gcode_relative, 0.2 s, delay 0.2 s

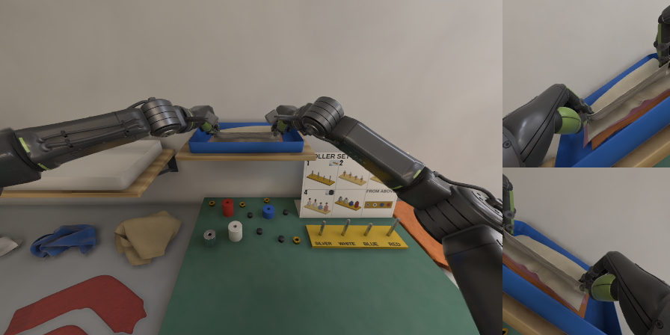R 667 -80 408, 52 21 -83, 82 14 55, 0, tips 14 46 124, 22 52 126, 5 51 126, -12 47 122, -28 49 110. L 668 123 407, 54 -21 -82, -81 14 -57, 0, tips 14 -52 121, 23 -52 126, 3 -48 126, -13 -47 122, -27 -49 109. Base. Head 0 32. Camera 112 0 612, 85 0 -52, 0 -100 0

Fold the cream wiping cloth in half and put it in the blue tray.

T1 G91 G1 X-1.6 Y-0.6 Z-1.4
T2 G91 G1 X-1.3 Y-0.3 Z-0.6 A0.0 B-0.5 C0.0 S0.0
